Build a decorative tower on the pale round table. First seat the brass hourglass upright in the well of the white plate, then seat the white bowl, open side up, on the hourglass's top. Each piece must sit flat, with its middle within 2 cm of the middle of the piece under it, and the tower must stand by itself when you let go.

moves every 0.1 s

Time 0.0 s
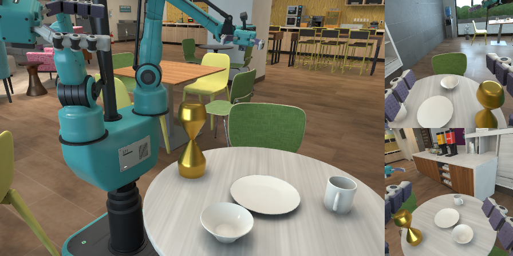C522 R463509388593511535529537412116e403482470 L543529513475508404404490524116e465479569

R499498501 L499499501
L496502500502500499500
L491507499504500499500
L483514497509499497500
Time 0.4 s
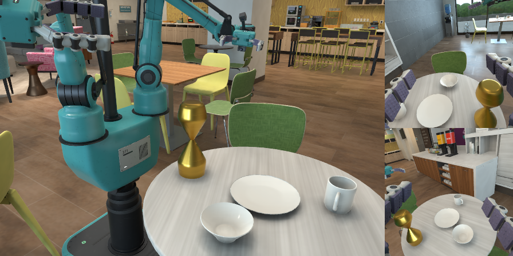C522 R463509388593511535529537412116e403482470 L542530513475510404403490524116e464479569

L475522495514499496500
L469528494518498495500
L465532493520498494500
L464534493521498494500
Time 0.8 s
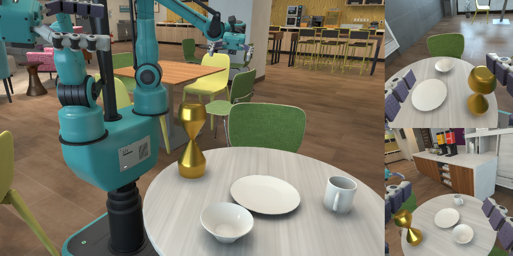C522 R463509388593511535529537412116e403482470 L532540510478531407402491520116e452478568

L463535493522498494500
L464535493522498493500
L463535494522498493500
L463534494522498493500
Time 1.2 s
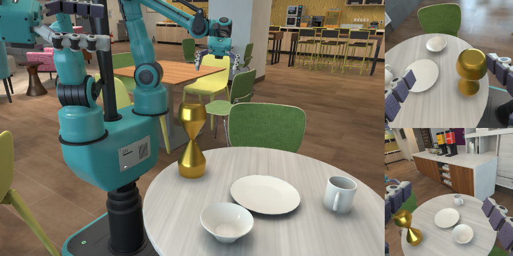C522 R463509387593511535529537412116e403482470 L520552507484554418401494516116e434480569

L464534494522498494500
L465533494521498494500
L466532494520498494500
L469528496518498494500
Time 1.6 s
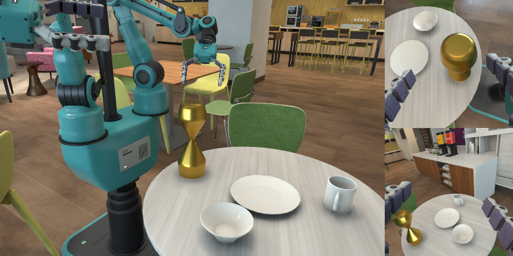C522 R463509387593511535529537412116e403482470 L508563505490574433401498513116e420485578

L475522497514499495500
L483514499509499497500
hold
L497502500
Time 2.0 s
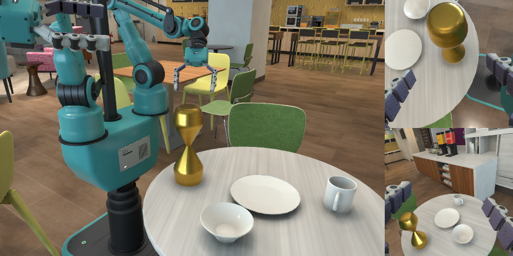C522 R463509387593511535529537412116e403482470 L503568504493581441401500511116e415489586

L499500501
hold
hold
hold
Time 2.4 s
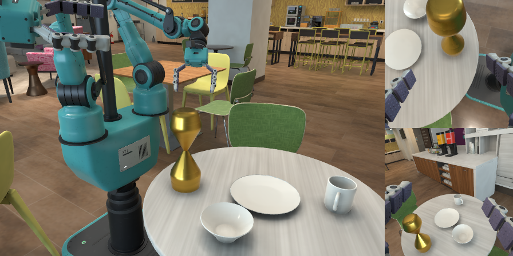C522 R463509387593511535529537412116e403482470 L503569504493581441401500511116e415489587

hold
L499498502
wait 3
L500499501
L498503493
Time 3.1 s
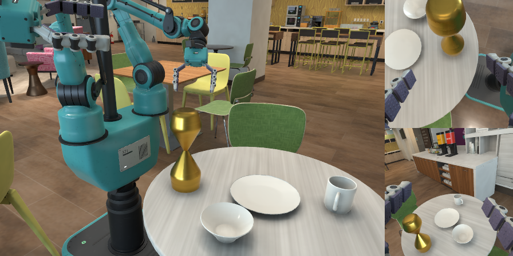C522 R463509387593511535529537412116e403482470 L502568504493581441401500511116e415489587

L496509483
L494518467
L492524455
L491529446
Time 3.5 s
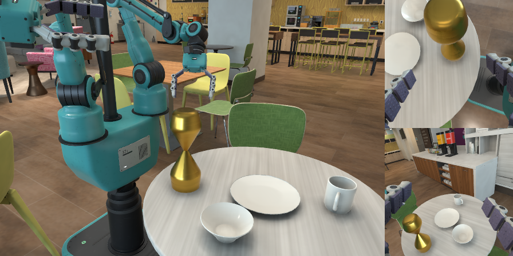C522 R463509388593511535529537412116e403482470 L501572497493581441401500511116e424486588

L489531442
L489530442
L489528447
L491522457
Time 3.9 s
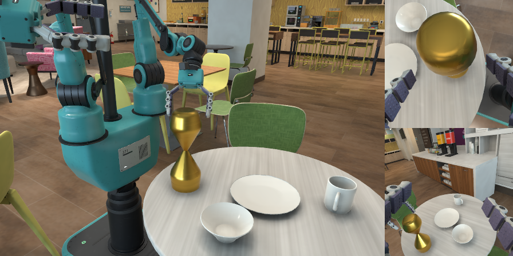C522 R463509387593511535528537412116e403482470 L498584476494581441401500511116e444479579

L493516469
L496509483
R500498503 L498503493
hold
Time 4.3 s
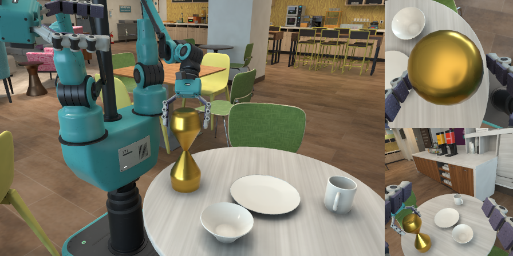C522 R463509387593511535529537412116e403482470 L496589467493581441401500511116e451478571

L500499501500500500460
L500499501500500500460
L500499501500500500460
L500498501500500500460
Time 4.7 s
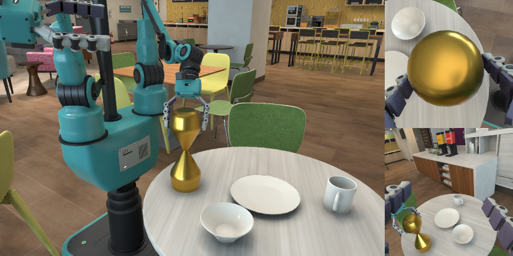C522 R463509388593511535529537412116e403482470 L496589467493581441401500511101e451478571

L499498501500500500460
L499498501500500500490
L499499501500500500490
L499499501500500500490
hold
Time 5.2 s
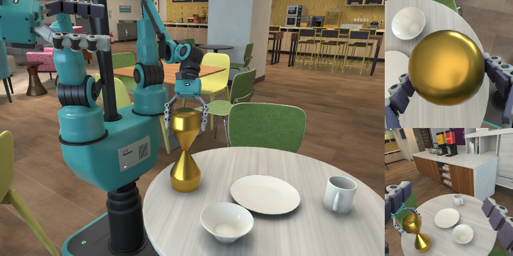C522 R463509388593511535529537412116e403482470 L496589467494581441401500511100e451478571

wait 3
L500493501
L500487502
L500477502
L500470502
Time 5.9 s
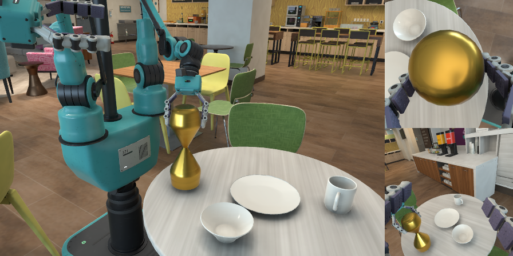C522 R463509387593511535529537412116e403482470 L496585467493581442401500511100e449478573

L499469502
L499474502
L499483502
hold
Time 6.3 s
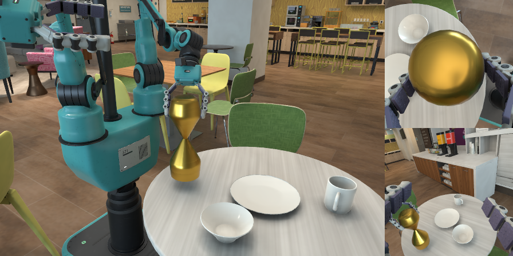C522 R463509388593511535529537412116e403482470 L496578467493581442401500511100e445479579

hold
hold
hold
L510497499499498500500
L522497496499495500500
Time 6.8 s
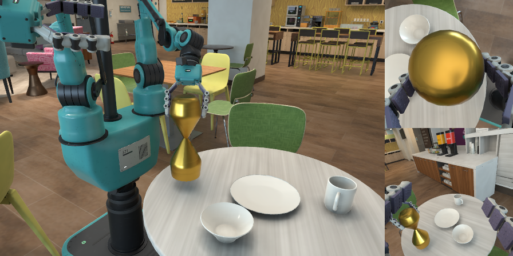C522 R463509388593511535529537412116e403482470 L497577467494581441401500510100e445479579

L540497491500490500500
L554498487500485500500
L564499484500482499500
L569499483500481499500
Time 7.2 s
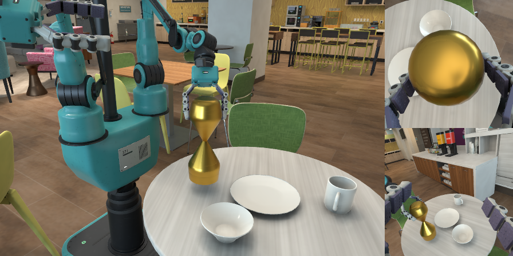C522 R463509387593511535529537412116e403482470 L512578463502581441400500497100e451478570

R499498502 L570499483500481499500
L571499483500481499500
L571500484500480499500
L570501483500481500500
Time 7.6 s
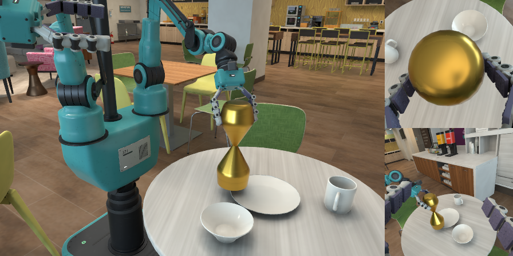C522 R463509387593511535529537412116e403482470 L535579456515581443403500475100e462479559

L568503484500483500500
L564506485499485499500
L550511489499490499500
L534514493
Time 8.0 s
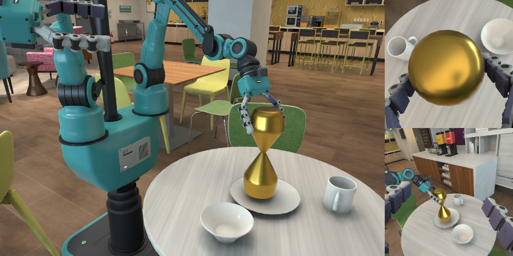C522 R464509387593511535528537412116e403482470 L558582450524581446409500458100e474483549

L518513497
L507510500
L501505501
hold
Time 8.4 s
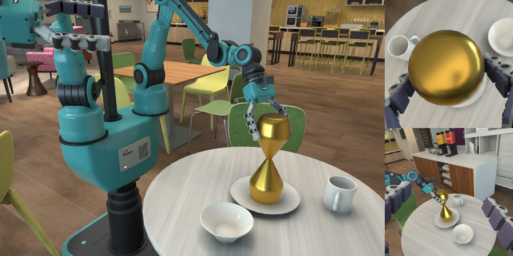C522 R463509388593511535529537412116e403482470 L561586449525580446409500457100e478485545

hold
hold
L500500501500500500516
hold
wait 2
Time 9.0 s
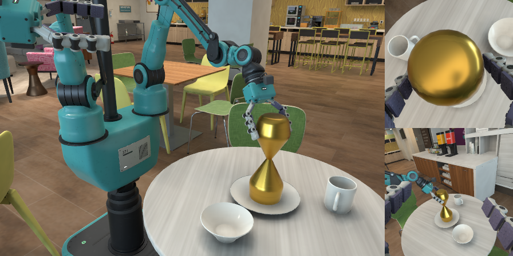C522 R463509388593511535529537412116e403482470 L561587449525581446409500457116e479485545

hold
hold
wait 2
L497490507
L494481513
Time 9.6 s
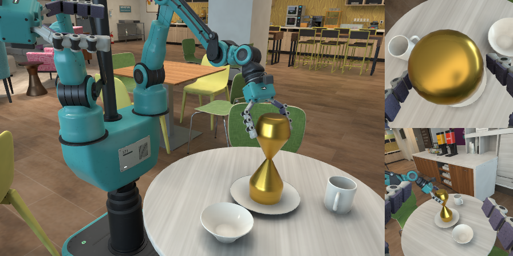C522 R463509387593511535529537412116e403482470 L560586449525581446409500458116e478485545

L488471521501502499500
L481466527502505497500
L473469529504510493500
L466475528505514490500
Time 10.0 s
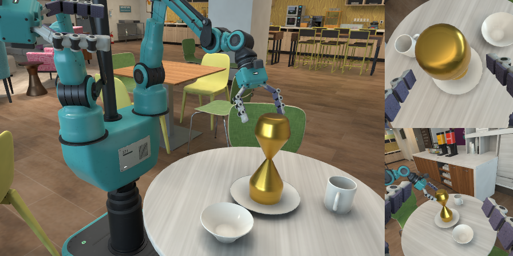C522 R463509388593511535529537412116e403482470 L554576458525581447407506464116e469481554

L459484525506517488500
L455491523507518487490
L453498522507518487500
L452503519507519487479
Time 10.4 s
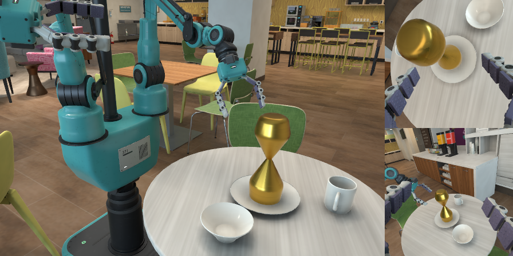C522 R463509388593511535529537412116e403482470 L540573465527581448404522484103e457478565

L452509514507519488500
L453514507507519488487
L457521496507519487500
L462526487507519487488
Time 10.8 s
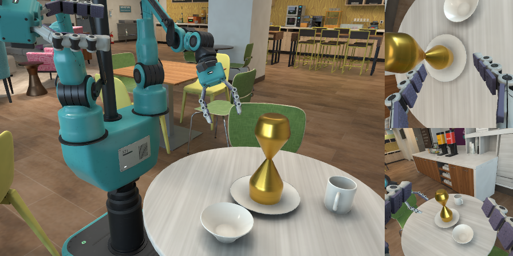C522 R463509388593511535529537412116e403482470 L525579466528581448407537507080e451478571

L468530478507519487500
L473532473507519488487
L478533470507519488500
L482533467507519488488
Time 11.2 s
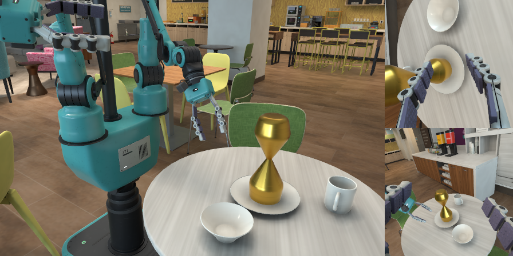C522 R463509387593511535529537412116e403482470 L516590457529581449418549530057e456478563

L486532465508519487500
L488532464508519487492
L490532464507518487500
L491532463507518488500
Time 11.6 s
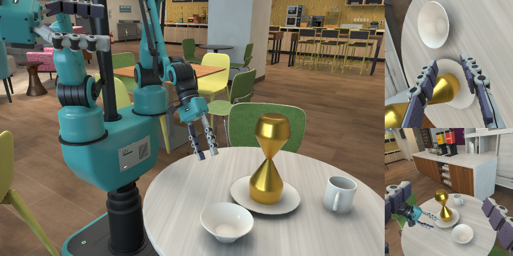C522 R463509387593511535528537412116e403482470 L512600446531580449433556548043e463482546

L493532463507518488500
L494530464507518488500
L496525470506515490500
L497519477504511493500
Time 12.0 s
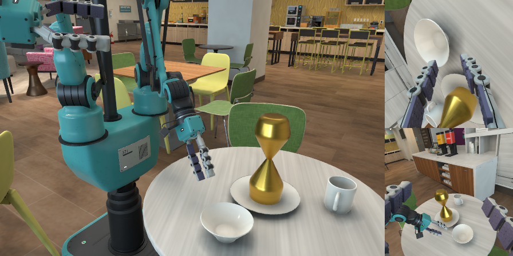C522 R463509387593511535528537412116e403481470 L510610434532580449452560564043e467488529

L498511486502507496500
hold
hold
hold
hold
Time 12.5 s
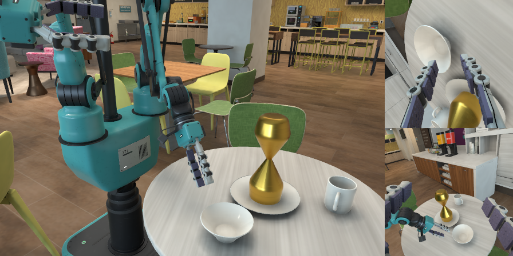C522 R463509388593511535529537412116e403481470 L510614430532580448458560568043e468491525

hold
hold
L500498501
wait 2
L502504497
L505511493
L510522486
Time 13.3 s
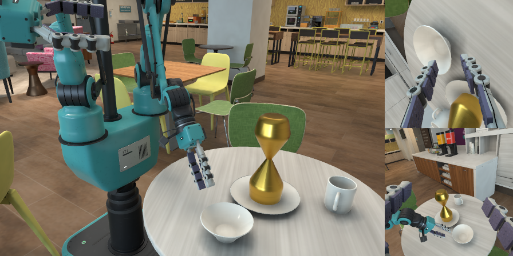C522 R463509388593511535529537412116e403481470 L510615429532580448458561568042e469492523

L513530481
L514533479
L513531481
L510525485
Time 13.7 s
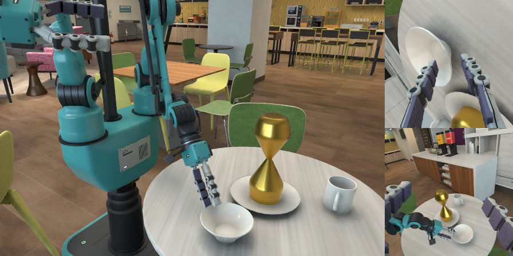C522 R463509387593511535529537412116e403481470 L515627422532580448458561568043e474501513

L508518489
L504510494
L502504498
hold
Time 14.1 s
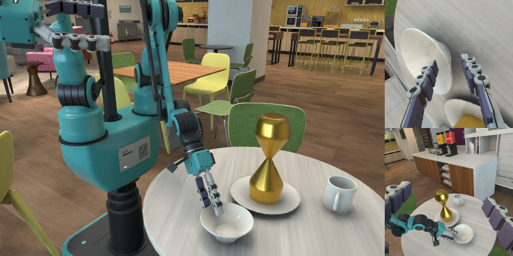C522 R463509388593511535529537412116e403481471 L517631419532580448458560568043e476505508

L500499501500500500460
L500498501500500500460
L500498501500500500460
L500498501500500500460
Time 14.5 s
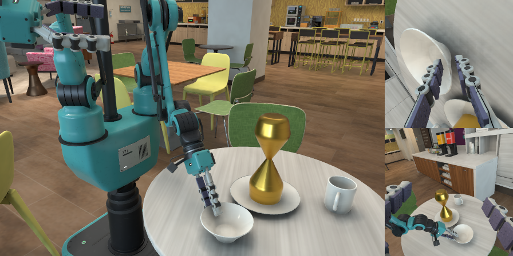C522 R463509388593511535529537412116e403481470 L517631419532580449458560568012e476505508

hold
hold
hold
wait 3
L500493501
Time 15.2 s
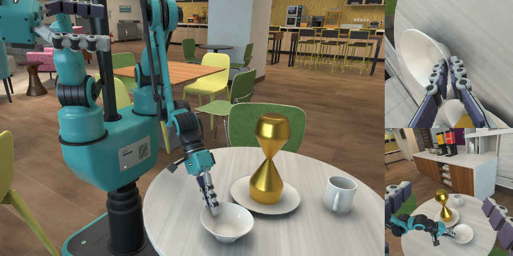C522 R463509388593511535529537412116e403481470 L517631419532580448458560568006e476505508

L500486501
L500477501
L499471502
L499471502
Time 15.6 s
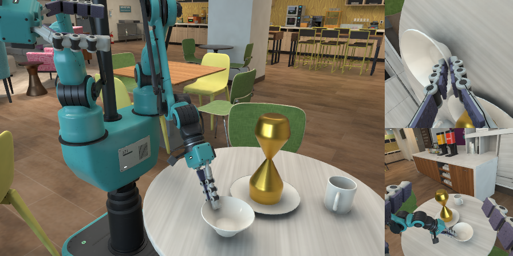C522 R463509388593511535529537412116e403481470 L517624419531580449458560568006e474502512

L500475502
L500483501
hold
hold
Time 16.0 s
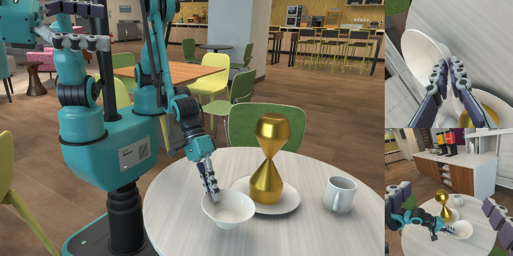C522 R463509388593511535529537412116e403481470 L517620419531580449458560568006e473498516

hold
hold
L502488504
L504477507
L508461512499499499500
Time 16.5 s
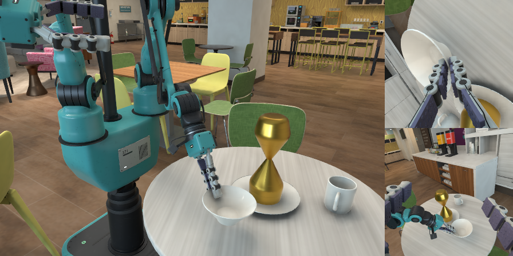C522 R463509387593511535529537412116e403481470 L518615420531580449458560568006e473496518

L511448516
L514438519
L515434521499499499500
L517433522
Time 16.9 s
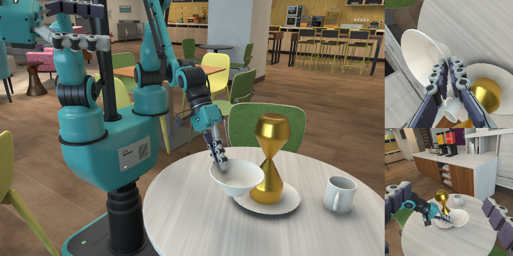C522 R463509388593511535529537412116e403481470 L522599425532580449457560568006e469487532

L517433523
L519433524498499499500
L519433525
L520435527498498499500
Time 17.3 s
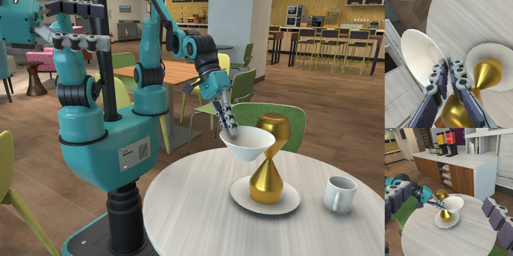C522 R463509388593511535529537412116e403482470 L529575433532580449457560567006e464481548

L521436528
L524439531
L527444535499499499500
L530456539
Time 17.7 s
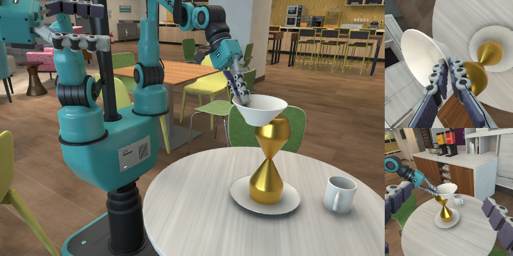C522 R463509388593511535529537412116e403482470 L537555443533580449456561566006e458479560

L533470542499499499500
L535488545
L536503545
L528516536
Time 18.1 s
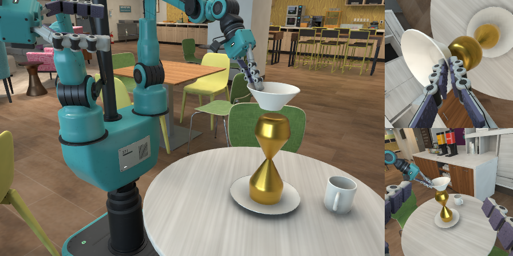C522 R463509388593511535529537412116e403482470 L547552456533579449456561566006e456478565

L519523525500499499500
L509521514
L503515506
L501507503
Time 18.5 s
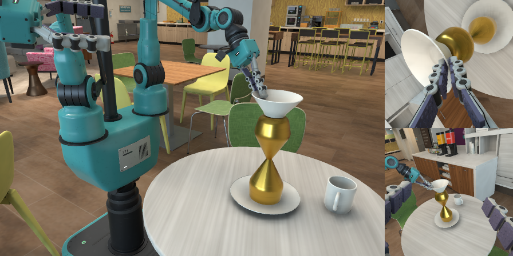C522 R463509387593511535529537412116e403482470 L552559461534579449456561565006e457478565

L500502502
hold
hold
L500500502500500500536
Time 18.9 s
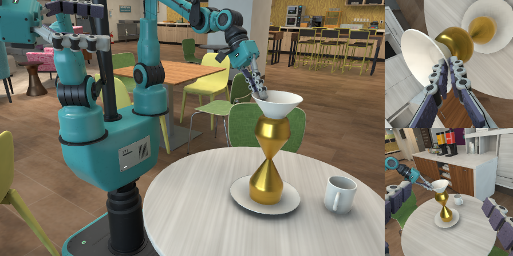C522 R463509388593511535529537412116e403482470 L552560461535579449456562565006e457478564

hold
hold
L500499501
hold
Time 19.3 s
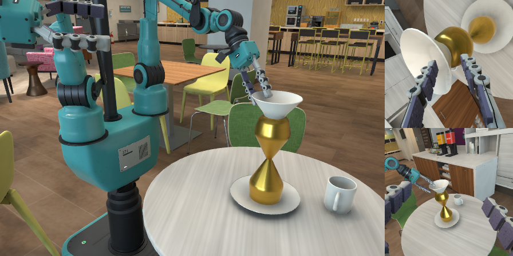C522 R463509388593511535529537412116e403482470 L552560462535579449456562565042e457478564

hold
L498497502
L496490506
L492481512
L486468521
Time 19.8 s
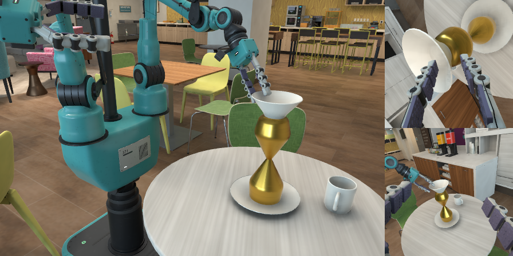C522 R463509387593511535529537412116e403482470 L551558463534579449456561565042e456478566

L481457529
L478450533
L477448534
L481455529
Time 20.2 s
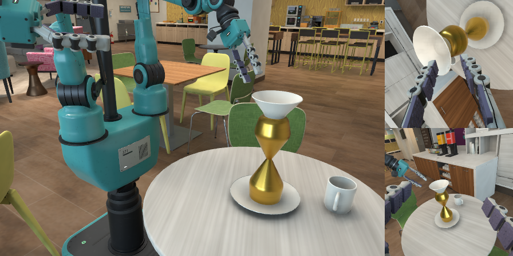C522 R463509388593511535529537412116e403482470 L546545471534579449456561565042e444479576

L485465523
L491479514
L495489508
hold
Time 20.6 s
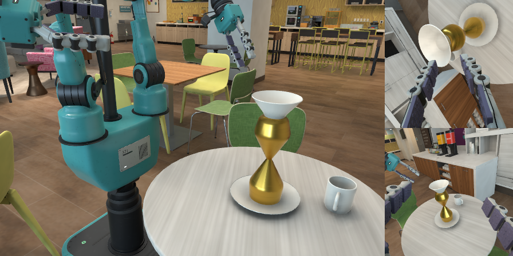C522 R463509388593511535529537412116e403482470 L541534478534579449456561565042e439480581

hold
hold
hold
hold
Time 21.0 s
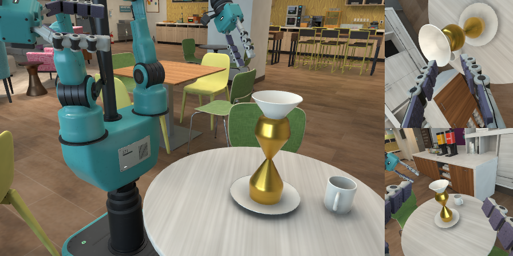C522 R463509388593511535529537412116e403482470 L541534478534579449456561565042e438480581

hold
hold
hold
hold
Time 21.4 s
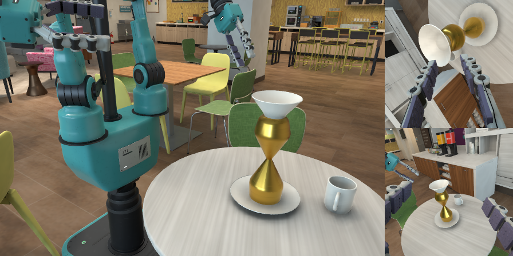C522 R463509388593511535529537412116e403482470 L541534478534579449456561565042e438480581

done
